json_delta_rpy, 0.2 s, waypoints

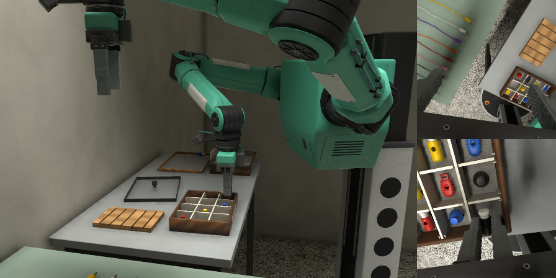R 361 73 53, 0 0 -100, -29 -96 0, 13. L 622 343 374, 0 0 -100, 0 -100 0, 110. Camera 508 1000 419, -10 -97 -22, -99 10 -1

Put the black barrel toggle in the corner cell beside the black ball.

{"right": {"position": {"x": -0.1, "y": -0.4, "z": -17.0}, "grip": 0.00}, "left": {"position": {"x": 0.2, "y": 0.1, "z": -0.2}}}
